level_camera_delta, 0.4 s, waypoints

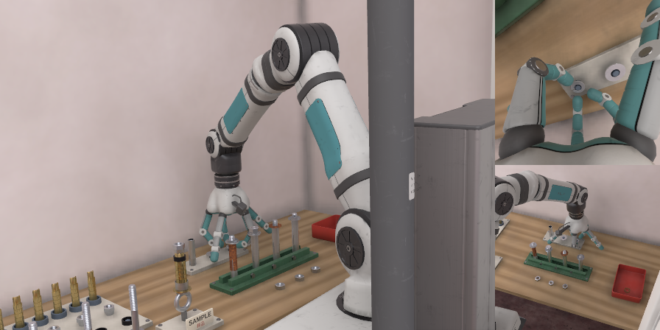R -65 497 1441, 0 100 0, -82 0 57, 32, tips 0 -24 132, 112 -37 130, 14 20 133, -14 19 133, -113 -37 129. Camera 1337, -1 20 98, 100 5 0

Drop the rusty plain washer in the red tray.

R515413486500501500506t500497501i500500500m501502500r498503500l501500500
